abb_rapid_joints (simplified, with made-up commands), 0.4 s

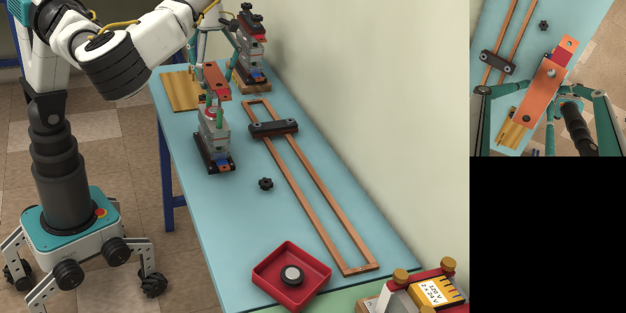R joints 55 109 -25 121 -67 103 43, 299 -416 231, -1 -1 -100, -93 36 0, 45, tips 0 -45 199, 19 13 197, -13 14 197. Torso joints 249. Camera -305 -1292 828, 49 62 -61, 80 -60 4
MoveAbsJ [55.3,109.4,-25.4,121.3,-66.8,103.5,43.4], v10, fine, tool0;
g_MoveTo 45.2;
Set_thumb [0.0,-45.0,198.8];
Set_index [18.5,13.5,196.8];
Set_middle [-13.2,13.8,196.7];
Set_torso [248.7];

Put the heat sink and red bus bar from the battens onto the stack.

MoveAbsJ [54.5,110.8,-25.8,121.7,-66.3,101.8,42.5], v20, fine, tool0;
g_MoveTo 30.2;
Set_thumb [-1.0,-16.0,192.8];
Set_index [22.7,-2.6,194.8];
Set_middle [-16.8,-6.7,193.6];
